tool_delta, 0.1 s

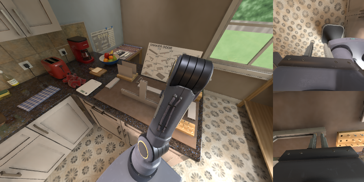R 229 582 440, 0 100 1, 87 0 -49, 15. L -393 468 -158, 0 100 0, 69 0 72, 36. Base. Head -46 45. Camera 1594, 0 70 71, 100 0 0

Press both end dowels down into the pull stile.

R498501513499499499501 L500501500500500500500 B500500500
